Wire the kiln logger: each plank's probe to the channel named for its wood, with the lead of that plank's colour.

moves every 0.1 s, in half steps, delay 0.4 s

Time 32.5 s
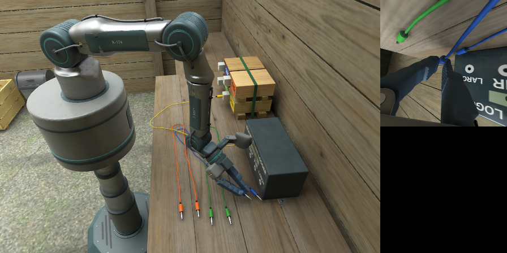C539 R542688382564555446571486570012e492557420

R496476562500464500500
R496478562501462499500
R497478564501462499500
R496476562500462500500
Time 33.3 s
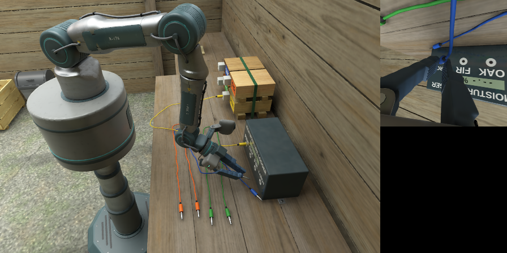C539 R541681401579555473540487591012e491551417

R495478564501462499500
R495476561501462499500
R493478554500466500500
R494486534500478500500
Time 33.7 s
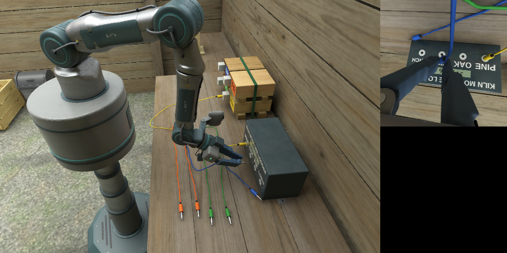C539 R540677414583556497513487598012e488546415

hold
hold
hold
R507524502
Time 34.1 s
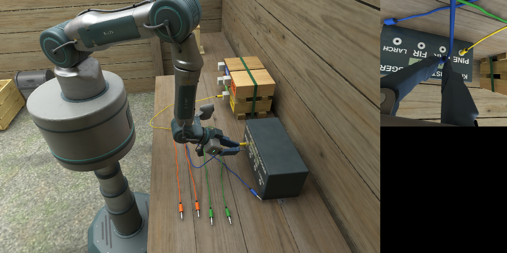C539 R539672426581555518487487598012e487541414

R514550500
R517562500500502500500
R517556500
R517534503
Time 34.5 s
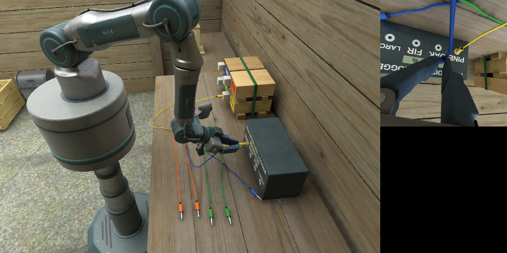C539 R539672428581555522483486598012e487541413

R518508502
R521496502
R524496502
R524496502
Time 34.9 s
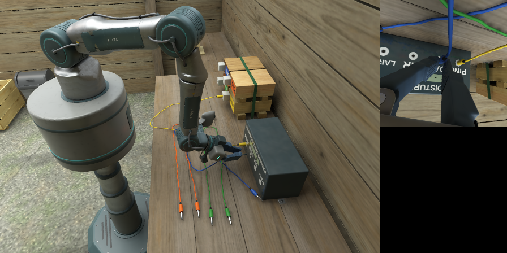C539 R543684428581555521484486598012e490553414

R520496503
R517494503
hold
hold
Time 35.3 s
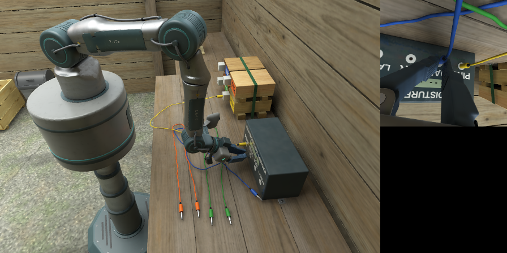C539 R548686428581555521484486598012e491555416

R501496501500498497510
R499498501500498497508
hold
R497498500500500500500
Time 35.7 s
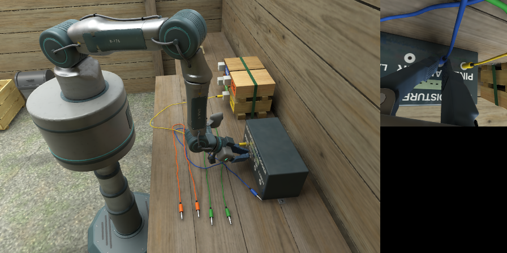C539 R550686428580556521484486598011e491555417

hold
R494498500500502500500
R480502500500508500500
R465508501500514500500
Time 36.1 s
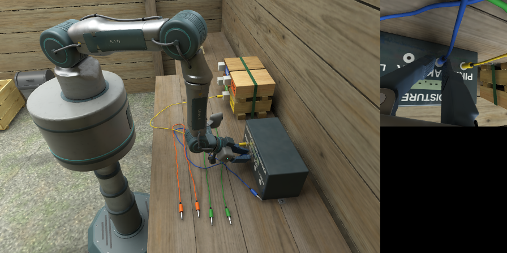C539 R551686429580555521484486598019e491555417

R470506501
R489502500499504499500
R499498499
hold
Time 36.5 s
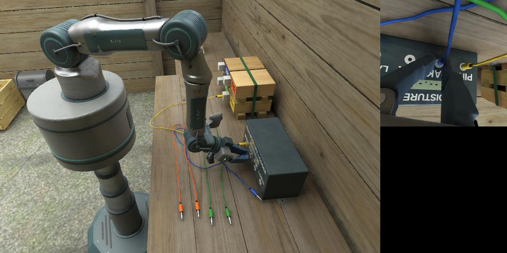C539 R548687428581556518488486598019e491555417

hold
R499496501500500500481
hold
hold
hold
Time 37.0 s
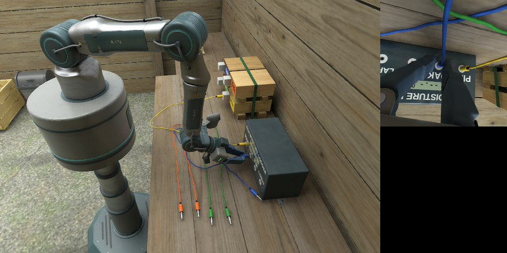C539 R546688428582555515491486599019e492556418

hold
hold
R504498501
R517498503
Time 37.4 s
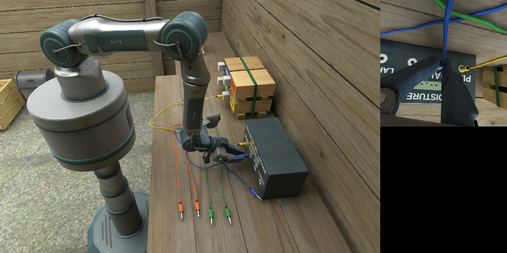C539 R546687428582555515491486599010e492556418

R531498503
R541496502
R544496502
hold
hold
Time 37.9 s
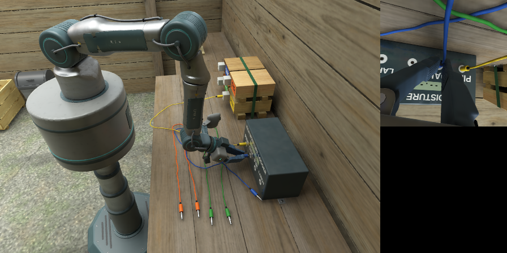C539 R546688428581556515491486599010e492556418

R510498502
R499498501
R496498501
R496498501501500499513
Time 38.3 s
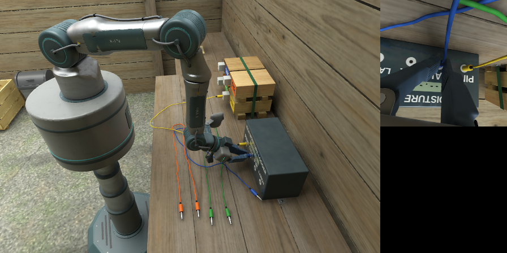C539 R549687428581557515491486599009e492556419

R499498501
R500498503
R501498501
hold
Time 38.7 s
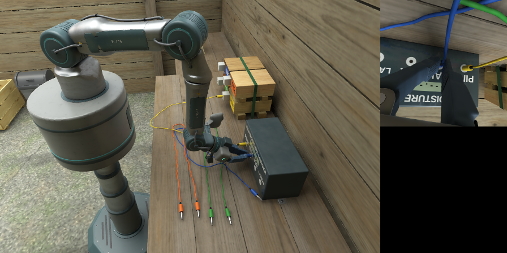C539 R549687428582556515491486599009e492556419

hold
hold
hold
R477476494499504499503
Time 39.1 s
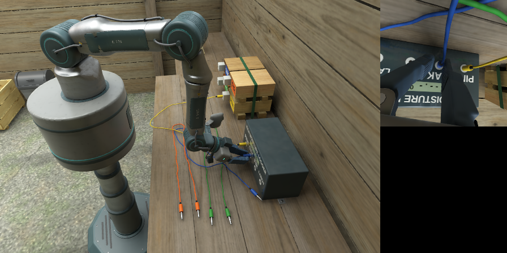C539 R549688428582556516491485599022e492556419

R458458485499508499500
R457464467500520500500
R470482451500532500500
R480496444500538500500
R483500445499540499500
R481502443499540499500
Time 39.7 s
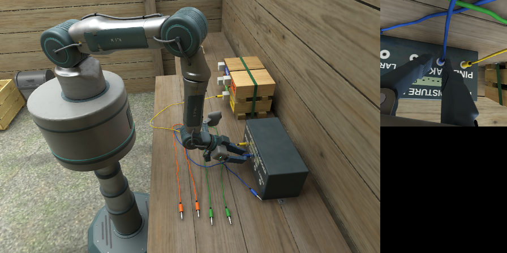C539 R545683427582555513494486599025e491552418

R480502442499540501500
R480502442499540501500
R480500442499540499500
R480500442499540499500
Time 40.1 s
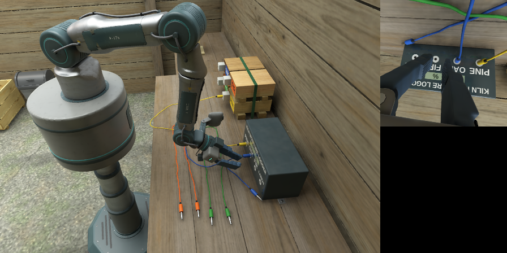C539 R541682415583555492519486597025e491551418

R480502442499542499500
R478502443499540501500
R478502446499540501500
R477502444499540499500
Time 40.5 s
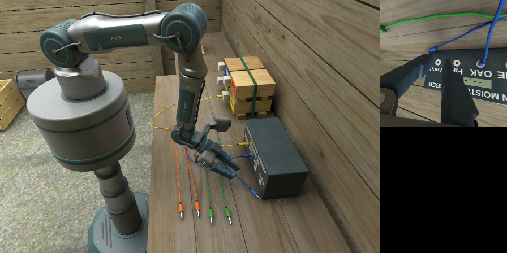C539 R537683402577556469546486588025e492552421

R477502444499540499500
R478502443500540500500
R477500444499540501500
R476500446499540501500
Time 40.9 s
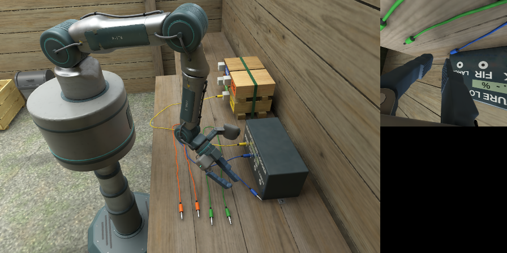C539 R533684390564556447569487571025e493552423

R478500451500536500500
R488500470500522500500
hold
hold
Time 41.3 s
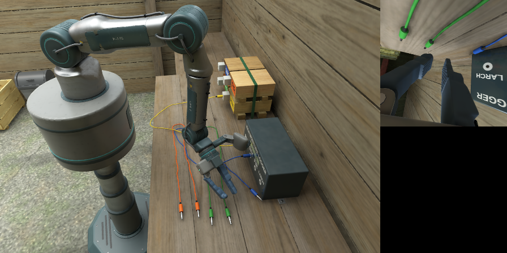C539 R529685377547555431587487548025e493554423

R497496503
R499500499
R503520486499500499500
R508542476
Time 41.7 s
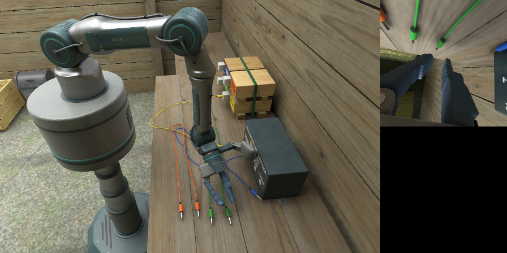C539 R526685370534555424594487532025e493555422

R503546483
R500536494
R497520503
R497510503
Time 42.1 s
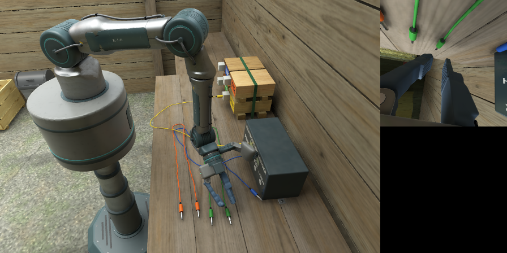C539 R527687369534555424594487532025e493557422

hold
R497500500
R497500500501500499475
hold
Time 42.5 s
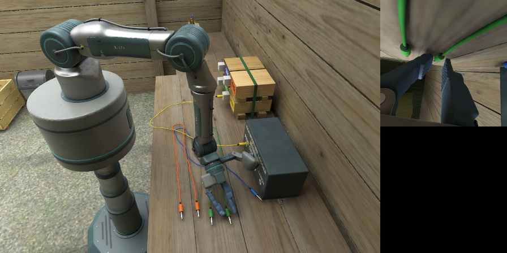C539 R528696367534555424594487532025e493566420

hold
hold
R499498501
R499488501
